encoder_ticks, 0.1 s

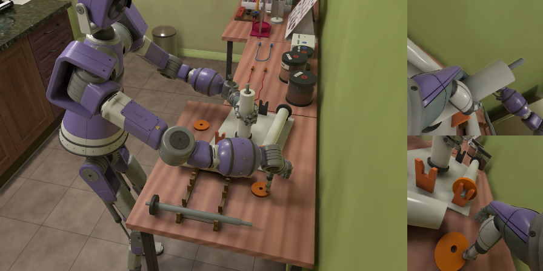R joints 72 25 -64 42 93 -55 -55, 600 -166 24, -1 -2 -100, 54 84 -2, 81, tips 15 0 125, 21 96 125, 4 96 125, -13 96 122. L joints 39 32 -40 76 140 -45 -7, 486 37 152, -26 -97 4, -97 26 4, 15, tips 16 -31 122, 22 -64 124, 5 -57 122, -13 -62 119. Torso joints 526. Base. Camera 409 -1053 954, -5 77 -64, 100 6 -1
2866,2333,1315,2527,3107,1421,1417,81,15,0,125,21,96,125,4,96,125,-13,96,122,2492,2417,1596,2909,3639,1532,1966,15,16,-31,122,22,-64,124,5,-57,122,-13,-62,119,526,0,0,2048

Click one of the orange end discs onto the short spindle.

2854,2423,1287,2678,3116,1440,1488,79,15,2,126,21,96,125,4,95,125,-13,96,122,2492,2419,1596,2913,3638,1535,1967,0,18,-51,116,21,-48,119,5,-56,122,-12,-59,118,526,0,0,2048
